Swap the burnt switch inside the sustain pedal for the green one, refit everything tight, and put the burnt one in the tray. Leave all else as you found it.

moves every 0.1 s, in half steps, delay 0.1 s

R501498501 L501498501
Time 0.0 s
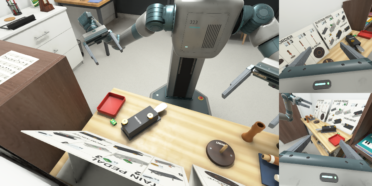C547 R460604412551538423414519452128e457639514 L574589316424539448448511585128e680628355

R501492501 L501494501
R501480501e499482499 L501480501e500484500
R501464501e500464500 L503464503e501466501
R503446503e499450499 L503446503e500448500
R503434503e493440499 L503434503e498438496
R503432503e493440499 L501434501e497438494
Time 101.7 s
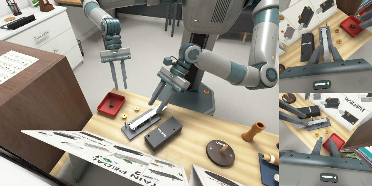C547 R476621371512580441402500480029e431563488 L514628350449578462441501581042e628607371

L575484422500500503500
L563508411
L540528412
L517536429499500501500
L498536452
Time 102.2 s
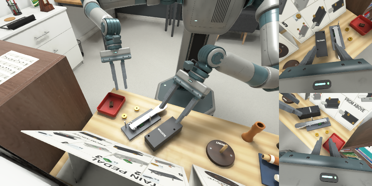C547 R476621371512580441402500480029e431563488 L527628334449577462441500581080e641606368

L490528475
hold
hold
hold
hold
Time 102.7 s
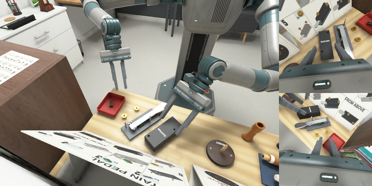C547 R476621371512580441402500480029e431563488 L526632329448577462441500581080e640607368

L493512496
L483526489
L474538484499500501500
L472542480
L475536483
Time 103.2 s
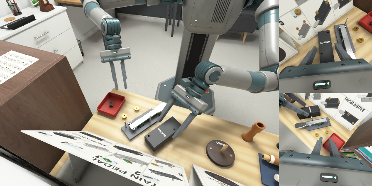C547 R476621371512580441402500480029e431563488 L522637327448577462441500581080e638608369

L482526487
L491514492
hold
hold
hold
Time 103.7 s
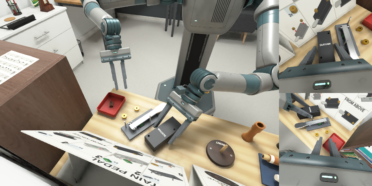C547 R476621371512580441402500480029e431563488 L519642324448576462441500581080e635609371

L503498503500500500460
L503498503500500500460
L503498503500500500460
L501498501500500500490
L501498501500500500490
L501498501500500500490
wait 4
L501480501
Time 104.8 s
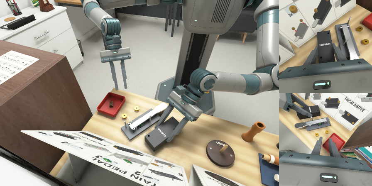C547 R476621371512580441402500480029e431563488 L519642325448576462441500581059e635609371

L501458501
L501422501
L497398503
L475396518
L446410535
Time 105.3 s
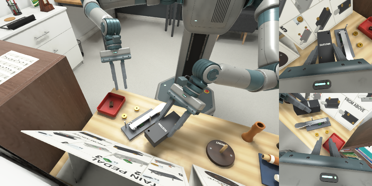C547 R476621371512580441402500480029e431563488 L518627325448576462441500581059e633602367

L416442553
L399472562500500500500e398480528
L401498561e404494537
L416518553
L446542535
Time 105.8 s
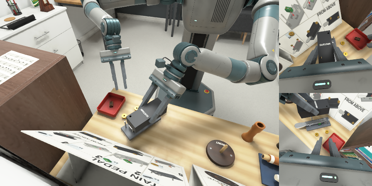C547 R476621371512580441402500480029e431563488 L499622336448577462441500581059e614597371

L475560518
L495564506
L501554501
L503534503
hold
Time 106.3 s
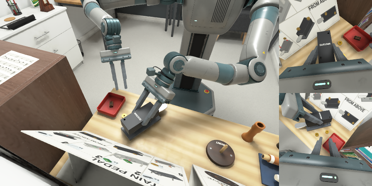C547 R476621371512580441402500480029e431563488 L495634338448576462441500581059e612603375

hold
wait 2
L503500500
L503502500
L501504501501498501500
L501506501
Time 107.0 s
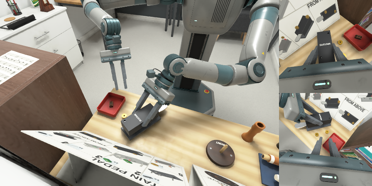C547 R476621371512580441402500480029e431563488 L495635338448576462441500581059e612603375

L501506501
L501508501499500501500
L503510503
L503510503
L503508500
